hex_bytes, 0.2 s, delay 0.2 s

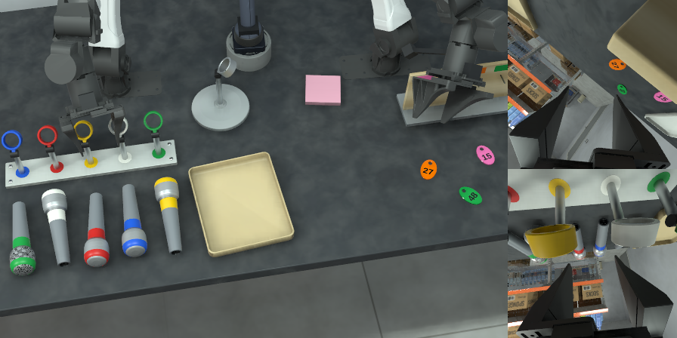R -319 1325 954, 21 72 -66, 95 2 33, 68. L 326 1320 1019, -22 66 -72, 84 50 20, 71. Camera 1438, -1 83 56, 100 2 0

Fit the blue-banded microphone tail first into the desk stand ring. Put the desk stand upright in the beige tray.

6D283D94383F9D989844494065181978A9F576636A
